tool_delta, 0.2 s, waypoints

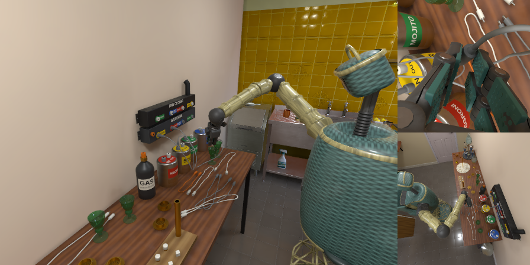R 82 512 1208, -6 85 52, 26 52 -82, 16. Base. Camera 804, 0 35 94, 100 -1 0

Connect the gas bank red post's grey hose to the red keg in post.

R481498478503491462484 B500500500
